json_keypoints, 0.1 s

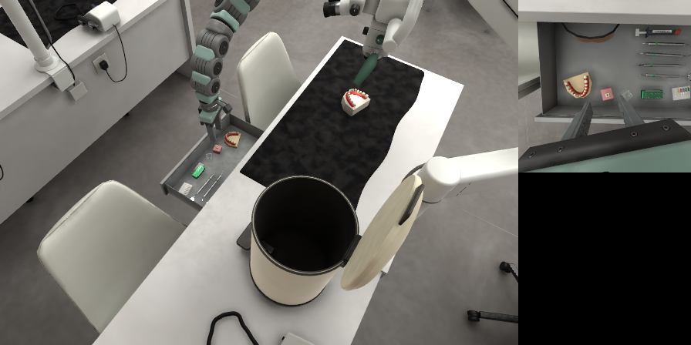R 52 -237 113, 7 4 -100, 62 -79 1, 51. Base. Camera 832 -604 1185, -42 32 -85, 56 83 3
{"arm": {"points": [43.4, -241.7, 232.6, 30.0, -209.6, 112.5, 73.6, -265.0, 113.5]}, "base": [0.0, 0.0, 0.000]}

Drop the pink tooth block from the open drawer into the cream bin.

{"arm": {"points": [43.7, -238.2, 226.3, 26.3, -207.3, 106.4, 70.3, -262.3, 106.5]}, "base": [0.0, -0.1, 0.000]}
